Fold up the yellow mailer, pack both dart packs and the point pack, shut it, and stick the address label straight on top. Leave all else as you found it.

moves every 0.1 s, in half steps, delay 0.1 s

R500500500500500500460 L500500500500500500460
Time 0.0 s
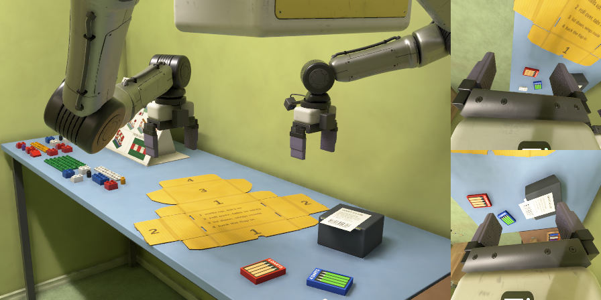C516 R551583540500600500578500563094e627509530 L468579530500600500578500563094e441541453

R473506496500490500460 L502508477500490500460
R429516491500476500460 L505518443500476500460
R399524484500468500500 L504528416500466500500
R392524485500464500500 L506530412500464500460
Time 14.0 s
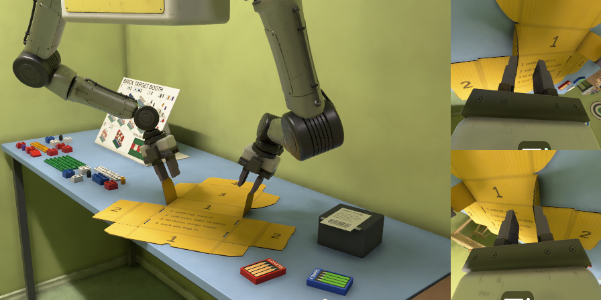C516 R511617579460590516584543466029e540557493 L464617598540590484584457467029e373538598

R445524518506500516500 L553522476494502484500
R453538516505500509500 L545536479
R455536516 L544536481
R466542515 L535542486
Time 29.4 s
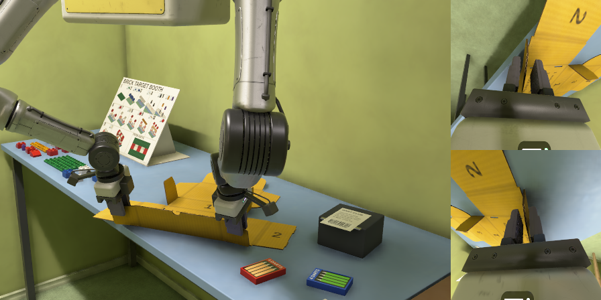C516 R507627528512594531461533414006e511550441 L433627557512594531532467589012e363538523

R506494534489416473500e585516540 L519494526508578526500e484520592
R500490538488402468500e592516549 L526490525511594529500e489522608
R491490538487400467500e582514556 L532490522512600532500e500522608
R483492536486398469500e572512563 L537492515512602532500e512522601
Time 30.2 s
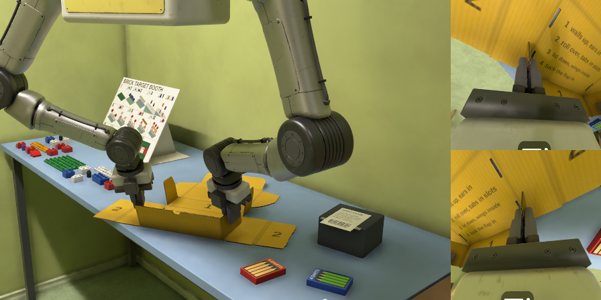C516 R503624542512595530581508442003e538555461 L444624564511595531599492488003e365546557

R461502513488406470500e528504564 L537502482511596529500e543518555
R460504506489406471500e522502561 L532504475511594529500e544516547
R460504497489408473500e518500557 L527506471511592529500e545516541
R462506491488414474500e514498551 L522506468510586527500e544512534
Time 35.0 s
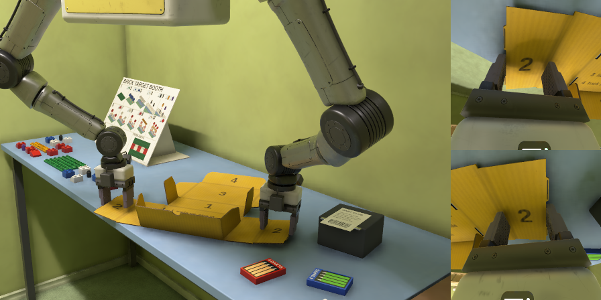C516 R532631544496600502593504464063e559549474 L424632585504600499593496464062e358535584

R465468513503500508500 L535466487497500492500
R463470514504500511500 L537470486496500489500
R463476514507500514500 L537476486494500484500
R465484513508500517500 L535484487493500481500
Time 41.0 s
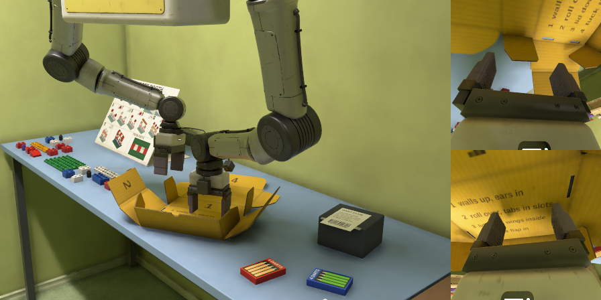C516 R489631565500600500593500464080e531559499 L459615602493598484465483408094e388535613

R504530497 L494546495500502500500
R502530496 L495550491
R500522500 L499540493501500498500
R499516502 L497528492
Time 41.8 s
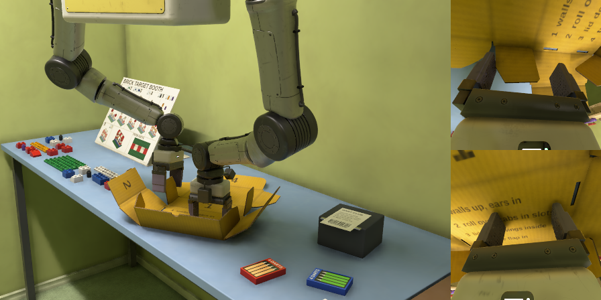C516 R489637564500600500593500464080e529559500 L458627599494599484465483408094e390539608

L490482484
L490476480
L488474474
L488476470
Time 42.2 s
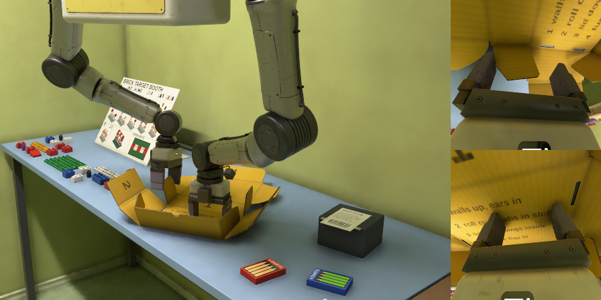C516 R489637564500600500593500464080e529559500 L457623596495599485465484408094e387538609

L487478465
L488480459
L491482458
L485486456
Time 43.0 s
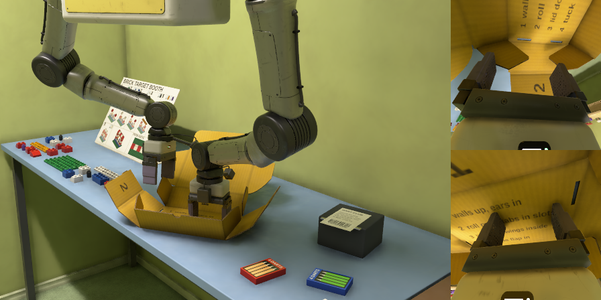C516 R489637565500600500593500464080e529559500 L453615583495599486465486408094e381538605

R504512497501500498460 L478526448497508501500
R502496496501500498460 L482528458494508504500
R504474497500500500460 L488526474
R507434494e530496488 L493522488489502504500
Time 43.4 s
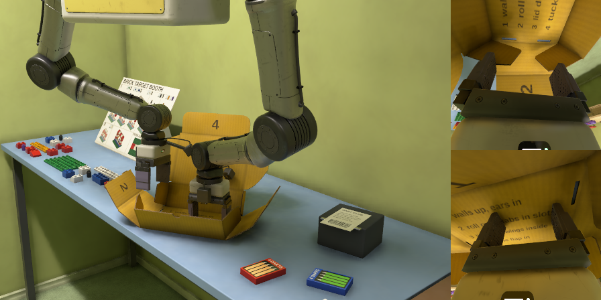C516 R489636564500600500593500464080e530559499 L450616575496599490461489409093e380540602

R512404493e543492483
R521400488
R530406483
R546418473
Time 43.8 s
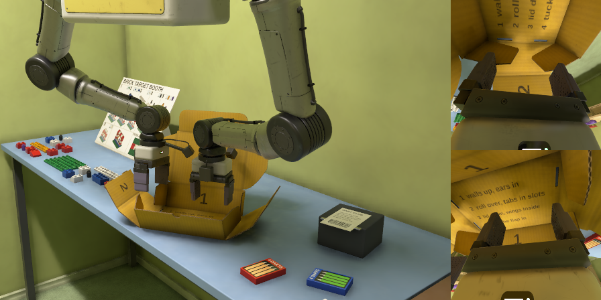C516 R492617563500600501593500464075e539557495 L450616574496599489461488409093e380540602

R562430467498500499460
R580450460498500499460
R588468457500500500460e572470450
R595486454500500500460e572464445
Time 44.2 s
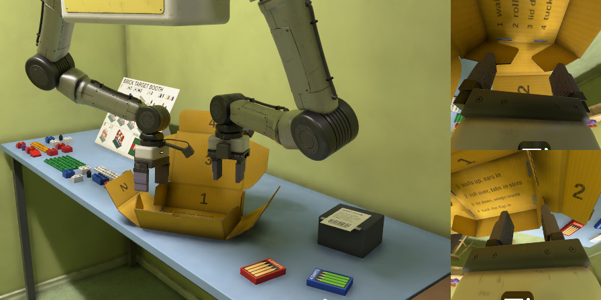C516 R506603555500600500593500464039e553552485 L450616574496599489461488409093e380540602

R597498457500500500465e566460445
R598508455e559458444
R593516457e552460449
R565542471
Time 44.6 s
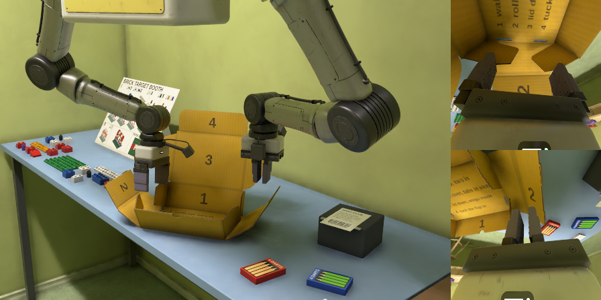C516 R525603547500600500593500464008e563546476 L450616574496599488461488409093e380539602

R533570487 L496522498
R505576498 L494524499496502503500
R494566504 L495528497502500501500
R484546506 L495530497504500500500e506504496
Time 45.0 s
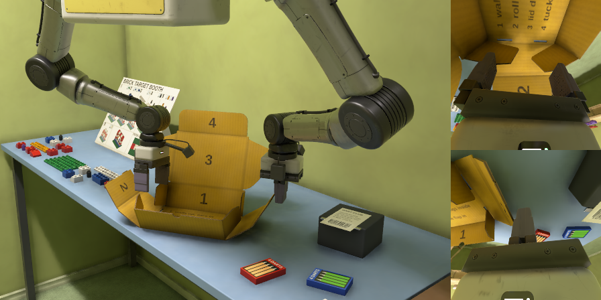C516 R533617544500600500593500464000e563546473 L450617574497600491460490409092e379540601

R477524507 L494530499502500501497e507504499
R465498513
R456480519500500500510 L495524502494500504489
R453474520500500500509 L498524504493498506500
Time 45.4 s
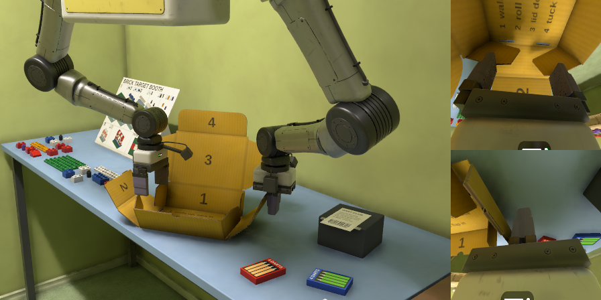C516 R528621545500600500593500464000e560548475 L450618573500600497461497408093e379540601

R457478517500500500522 L498522504493494506490
R460478514 L503522508494488504500
R463476514500500500536 L505520509496482503494
R471480511 L506522511499480502500
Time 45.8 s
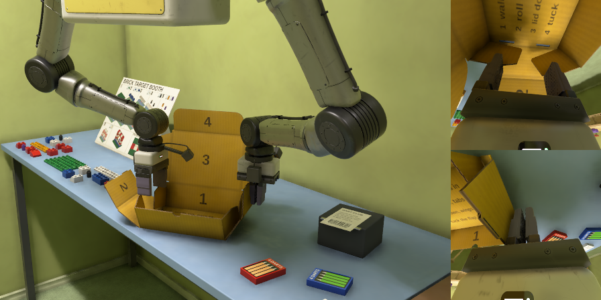C516 R517616549500600500593500464008e555551479 L451619574499600496466496406066e380541600

R480488510500500500540 L505522509502480501496
R486494507501502498534 L501524512502484501500
R491498505501502498535 L498522510502492501500
R497500501 L498524510502496501500
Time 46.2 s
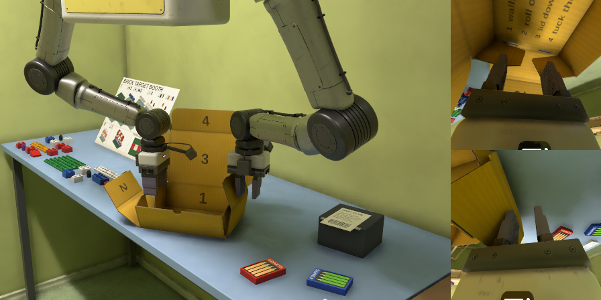C516 R513613551501600501593500464038e552552481 L452619575501600499476499403058e380542598

R505500498 L498524510502496501500
R507500499
hold
hold
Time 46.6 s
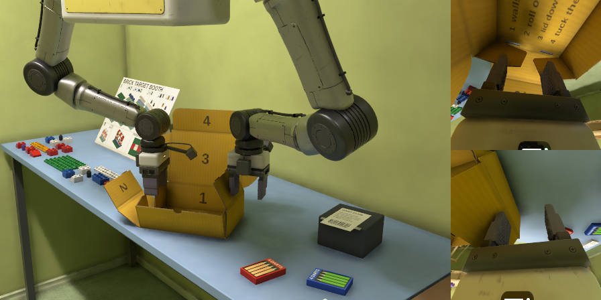C516 R514613551501600500593500464059e553552480 L453619575501600502478502403058e380542597

hold
L494512504481508507500
L490504502472514509521
L495504502478510505500
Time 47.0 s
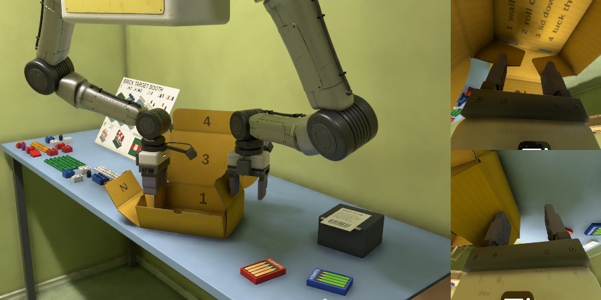C516 R514613551501600500593500464059e553552480 L452618575498600493473493404060e380541600

L495508497488504503534
R501500498 L495510491495502502500
L495512491
L495512487
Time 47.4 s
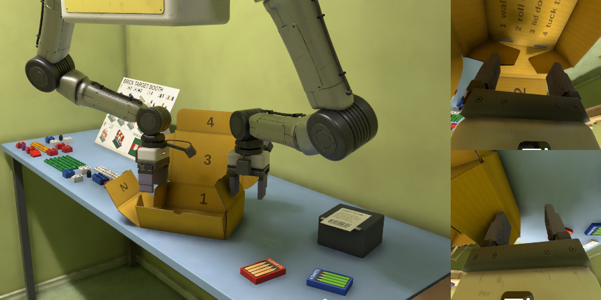C516 R514613551500600500593500464059e553552480 L451617573497599490471490405089e380541600

L493514486
L493518488503504499500
L494518495510506498497
L496518498511506496500
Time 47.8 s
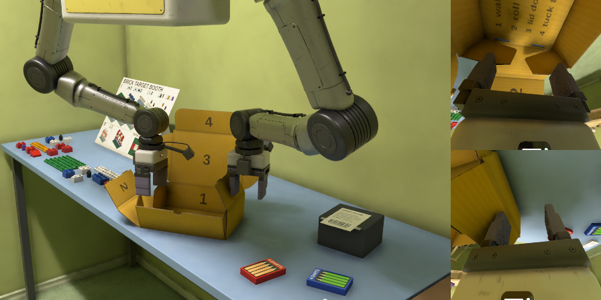C516 R514613551500600500593500464059e553552480 L450618571499600496469495405093e379542598

L500516500508502497489
L500516500
L502516496497496501484
L502514496498492499500
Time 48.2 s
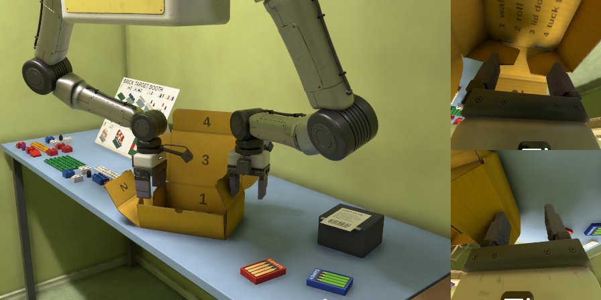C516 R514613551501600501593500464059e553552480 L450619572500600500468500405077e379542597

L502512496500490500493
L501514498500490500500
L501512498500490500495
L500514500500492500500
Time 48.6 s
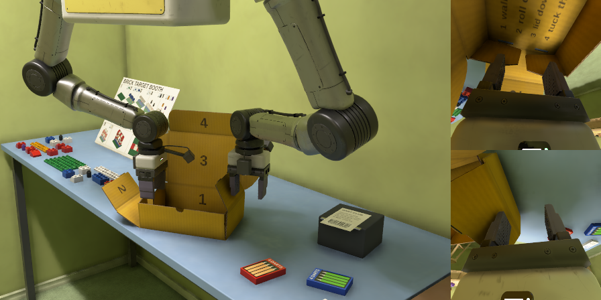C516 R514613551501600501593500464059e553552480 L451620572500600500476501403060e379543596

L500512500498494499500
hold
L498512499497498501500
hold
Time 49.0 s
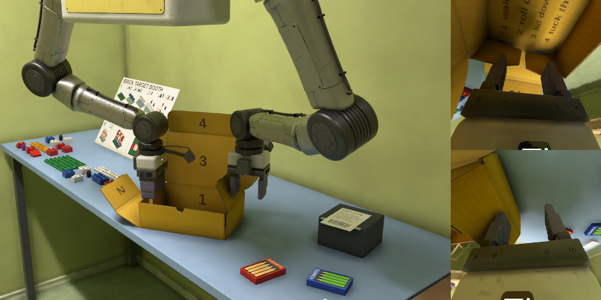C516 R514613551501600501593500464059e553552480 L451620572500600500478500403060e379543596

hold
R488504507499494502503
R475506515499490502500e492504527
R467508518500492500500
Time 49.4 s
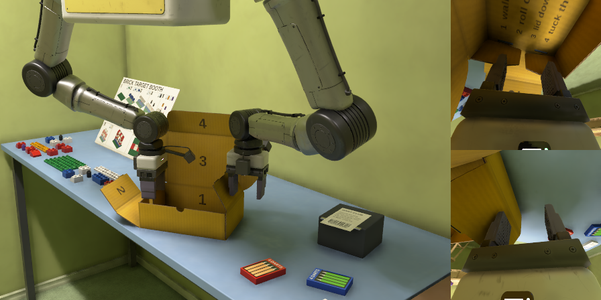C516 R512614552500600500594500466059e552552481 L451620572500600500478500403060e379543596

R466510515
R465516513
R472524509500500500492
R480528506
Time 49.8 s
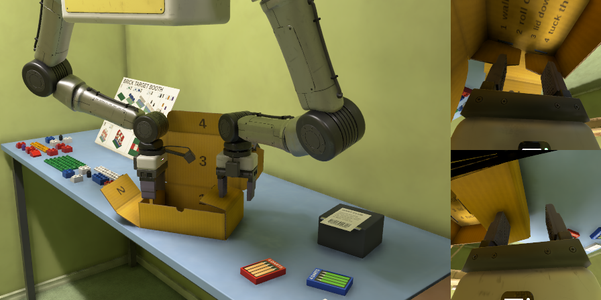C516 R505617555500600500595500469062e547555487 L451620572500600500478500402060e379543596

R488528503500500500478
R493532501
R498536499500500500483
R501534498
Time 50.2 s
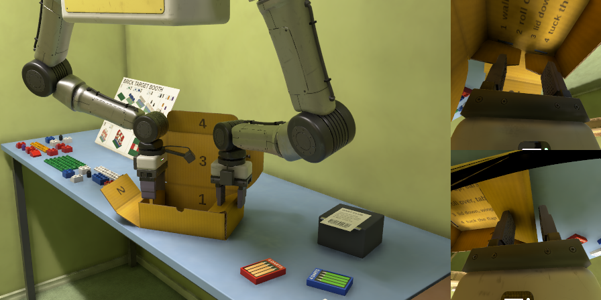C516 R503623556499600500595501469034e544556488 L451620572500600500478500402060e379543596

R501532498499500497500
R500532500496500494500
R500532500496500489492
R505528498495500482500
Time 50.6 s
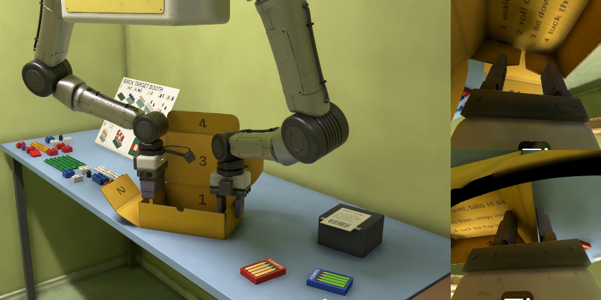C516 R503630556504600498595496469028e541557490 L451620572500600500478500402060e379543596

R507522494494500480490
R511518494493500477490
R517516492490500473490
R520516490491500472490
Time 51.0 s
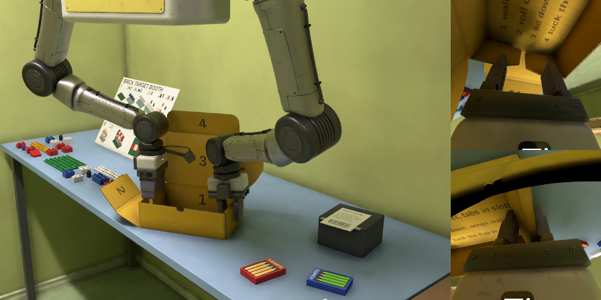C516 R504631556513599496594486469031e539557492 L451620572500600500478500402060e380543596

R522516490492500474490
R523516489493500477490
R523518489492500479490
R522522490
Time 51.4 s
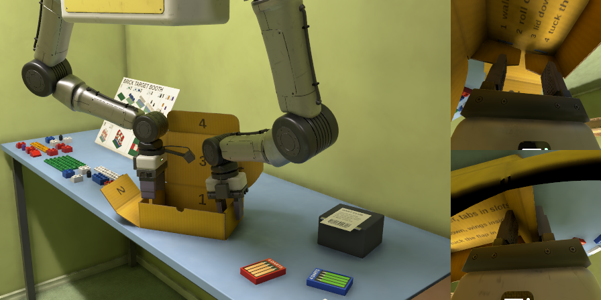C516 R504630556516599495594483469032e538558493 L451620572500600500478500402060e379543596

R522528490
R522534490
R522540490
R522544490
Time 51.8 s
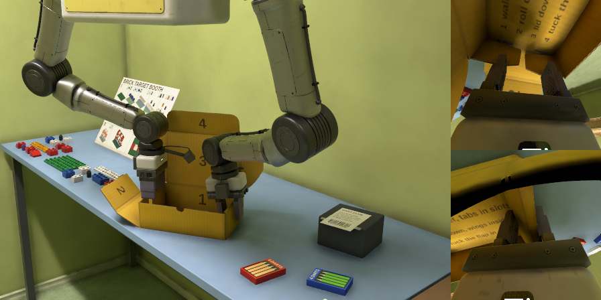C516 R504630556516599495593483469032e538558493 L451620572500600500478500402060e379543596

R500500500500500500500 L500500500500500500500
hold
R500502500498500495490
hold
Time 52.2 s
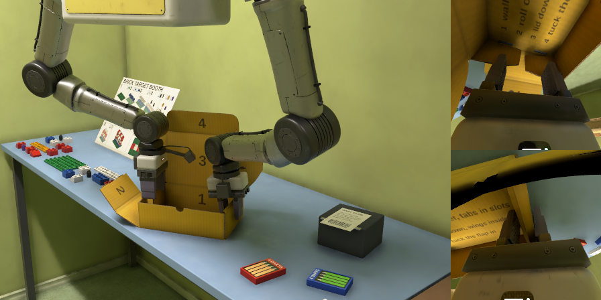C516 R504630556514599495594486469025e538558492 L451620572500600500478500402061e379543596

hold
R503502499498500495492 L500504500
R501504498
hold
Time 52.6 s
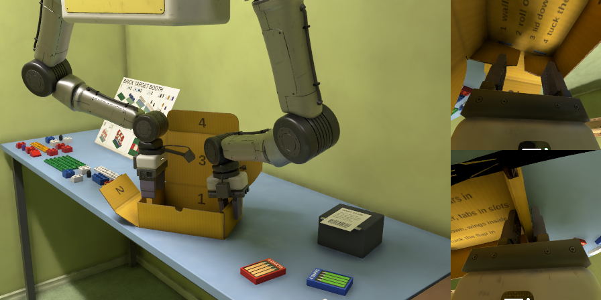C516 R504630556514599495594486469021e538558492 L451620572500600500478500402061e379543596

hold
R500500500500500500500
hold
hold
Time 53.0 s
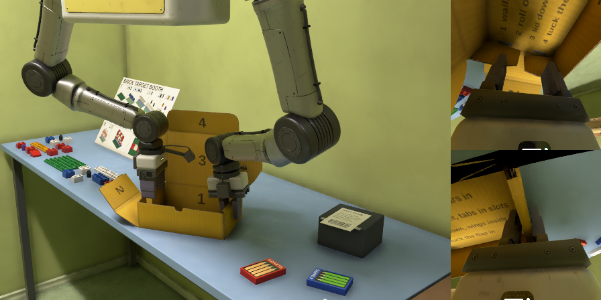C516 R504630556512599496594487469019e539558491 L451620572500600500478500402061e379543596

hold
R500500500500500500500
R500500500500500500496
R500500500499500497509
hold
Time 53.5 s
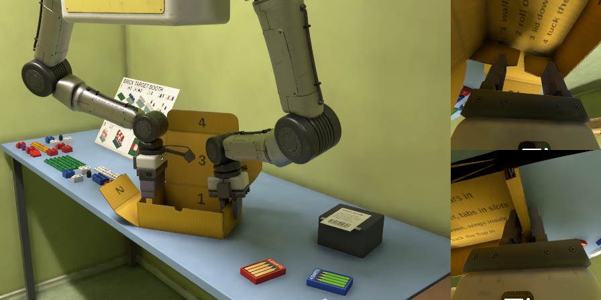C516 R504630556512599496594488469019e539558491 L451620572500600500478500402061e379543596

R500502500499500497518
L500508500
R500502500500500500514 L500512500498500499497
R498504499499500497500 L502512501
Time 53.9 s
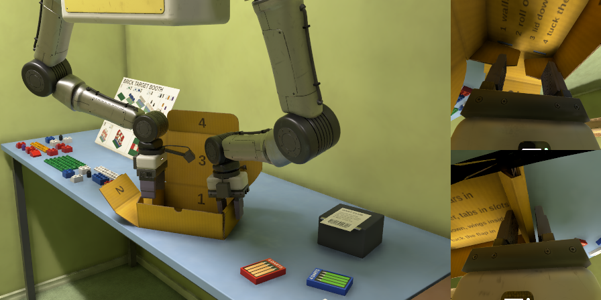C516 R504630556512599496594487469040e538558492 L451620572500600500478500402060e379543595

R494508499497500492500 L501512503
R493516501 L499508502499500502500
R497524501499498497489
R503520499499500497500
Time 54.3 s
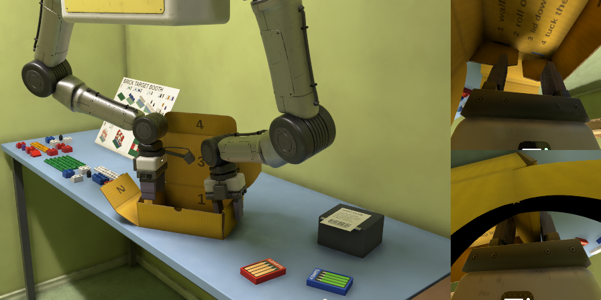C516 R503632556516599495594484469041e536558493 L451621572500600500478500402057e380543595

R505510498498500495479
R508502497497500492500
R510498498498500490490
R508496497496498489490
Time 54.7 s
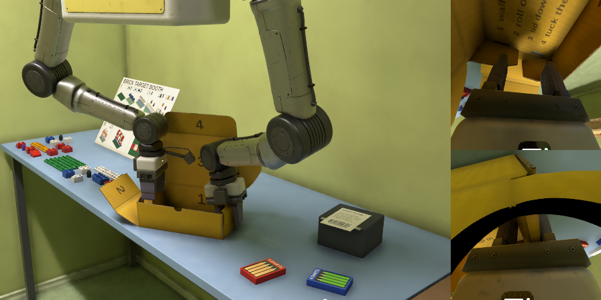C516 R504634555519598493593480469027e535558494 L451621572500600501478501402058e380543595

R508498497497498488490
R508498497496498489490
R510496498497500492500
R506496496
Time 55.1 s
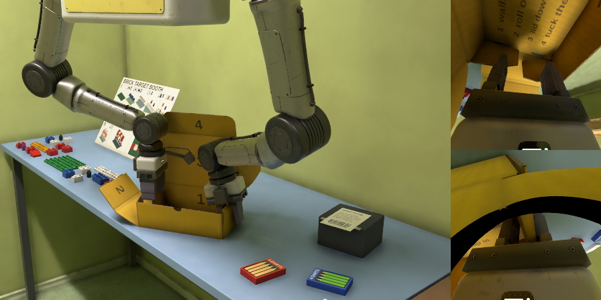C516 R505633555525596491591474469022e535558495 L451621572500600501478501402057e380543595

hold
R507502494498498495500
R506502496498498495494
hold
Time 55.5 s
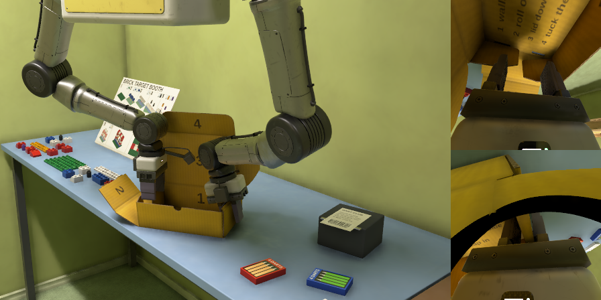C516 R505632555524597492592475469021e535558494 L451621572500600501478501402058e380543595

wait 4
R506508496497500492508 L501506503
R504512497 L502506505
R504514497497502492500 L499506506
R504516497
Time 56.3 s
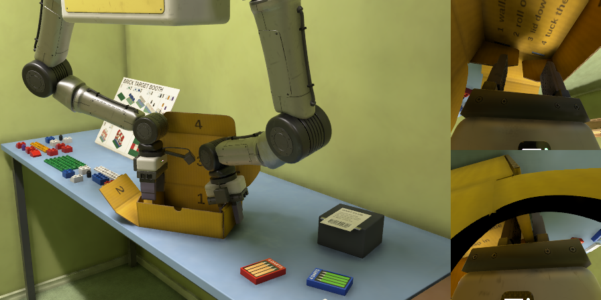C516 R505634555524597492591474469022e534558495 L451621572500600500478500402057e380543595

R502520496498500495500
R502526496
R502528496
R502528496
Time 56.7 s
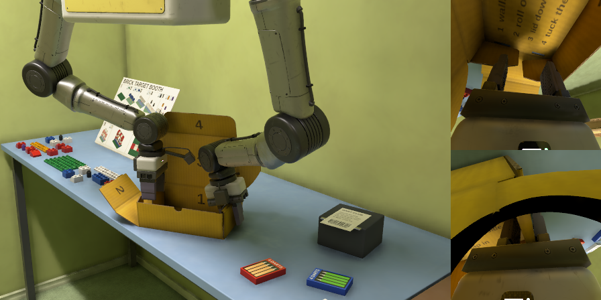C516 R505634555525597492591474468023e534558495 L451621572500600500478500402057e380543595

hold
hold
R502516496
R502506496
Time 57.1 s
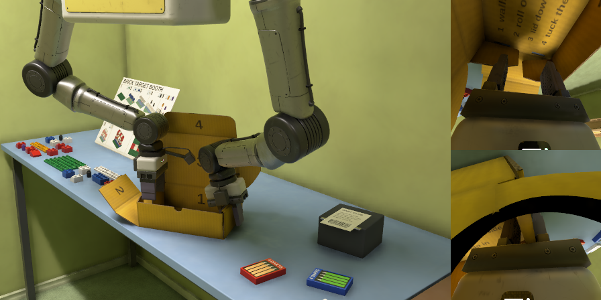C516 R505635555525597492591474468022e534559495 L451621572500600500478500402057e380543595

hold
hold
R501504498
hold
R501504498498500495510 L500504504
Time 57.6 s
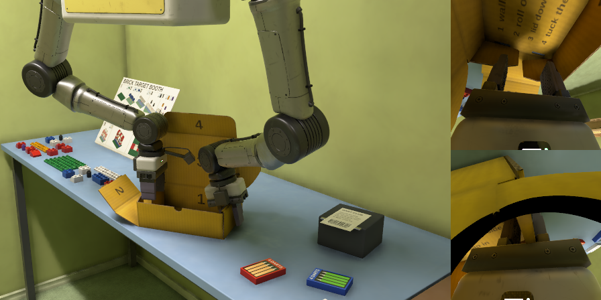C516 R505635555525597492591474468022e534559495 L451621572500600500478500402057e379543595

R501502498498500495506 L500492504
R501502498499500497500 L500480504498500499460
R498500499502500510500 L501476503498500499460
R495502502509500524500 L496476503500496500460
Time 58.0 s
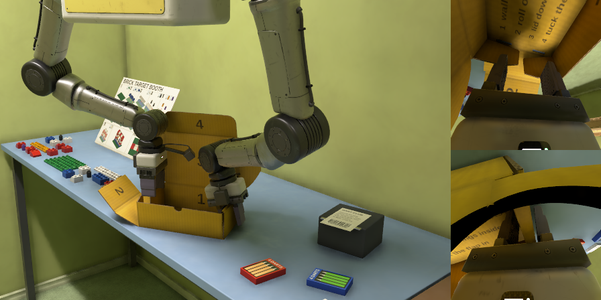C516 R505634555521597492592477468028e535559494 L451618573500600500478500402055e378542597

R496504500511500529500e528494478 L479462508500476500460
R497504501509500528480 L457448515499452502460
R496504503507500519500 L449450520499436502463
L452460522500426500500
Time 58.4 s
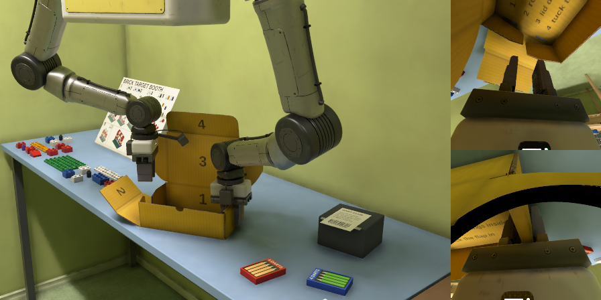C516 R505634555503600499594496467011e540557490 L444608576500600500509500400019e369537596

L450472521500420500500
L448482522500418500500
L441500523499416502500
R498506499498502499497 L431514525499416502500e448460484
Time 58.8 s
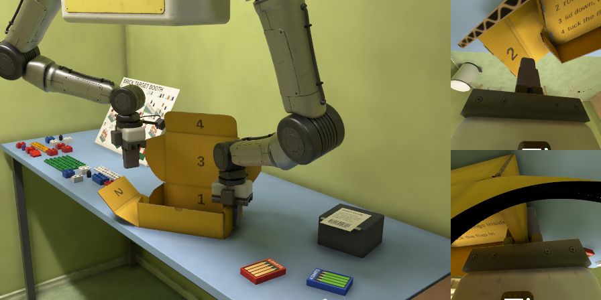C516 R504634555502600499595498468009e540557489 L433604581500600499565499424000e357529592

L423528528502416501500e451458486
L423538528502422501500e458464481
L445560518500452500500
L472576509
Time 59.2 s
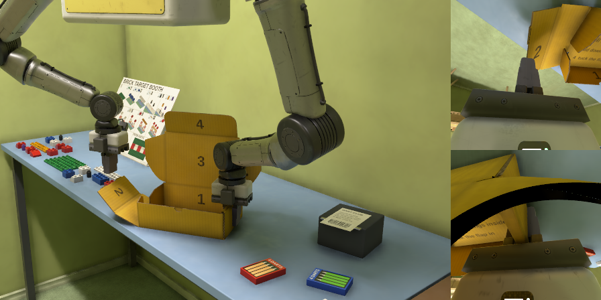C516 R504634556501600499595498467009e540557489 L418613586500600499594500466000e349523588

L496576500
L508566497500500500500
L518546495
L527522489
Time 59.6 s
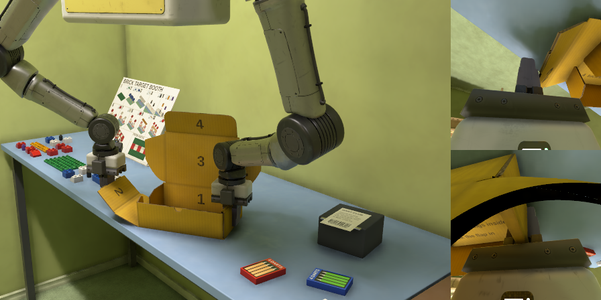C516 R504634556501600499595498467009e540557489 L418627586500600499595500467000e354531583

L553478481
L574444473500500500510
L571448476500500500509
L552468483500502500522
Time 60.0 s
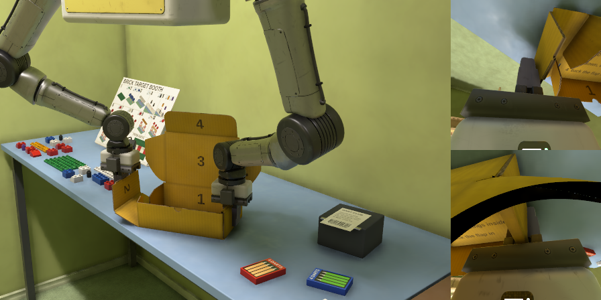C516 R504634556501600499595499467009e540557489 L431619581500600499595500467000e359536581

L543476485
L540476486500500500528e522516499
L537478486e522516501
L536482488501500498540
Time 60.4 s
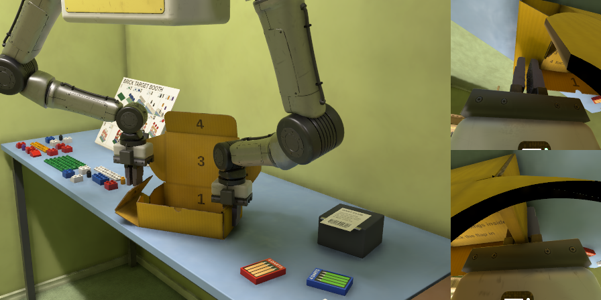C516 R504634556501600499595498467009e540557489 L440614578499600500594500467016e363540581

L532490488500500500533
L527496489500500500536
L527504490
L524514491
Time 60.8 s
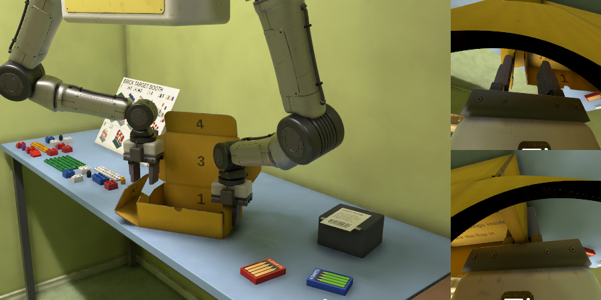C516 R504634556501600499595498467009e540557489 L446613576500600500594500467053e368544579

L524522491
L521528492500500500495
L514532493
L509532495498500499486
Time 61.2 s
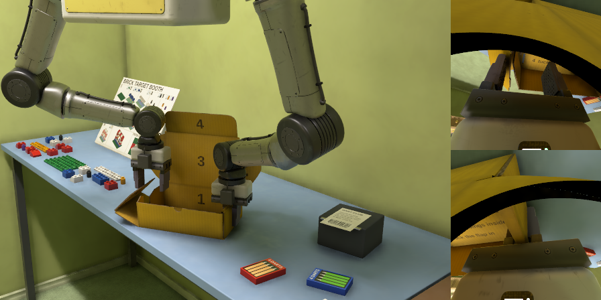C516 R504634556501600499595498467009e540557489 L451619574500600500595500467062e373548577

L505532498
L505534498500500500481
L505538498
L500532500500500500497
